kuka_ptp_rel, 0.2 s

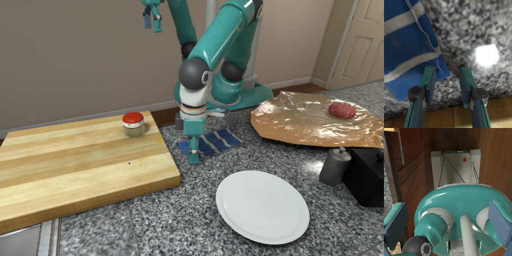R joints -52 31 65 -12 99 52, 364 73 290, 0 0 -100, 0 -100 0, 96. L joints 34 22 91 -20 57 130, 421 502 21, 0 0 -100, 42 91 0, 31. Torso joints 531. Camera 664 942 420, -40 -75 -53, -88 47 1

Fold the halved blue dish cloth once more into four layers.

L: PTP_REL {A1 0.43, A2 0.80, A3 -2.67, A4 0.35, A5 1.57, A6 -2.19}
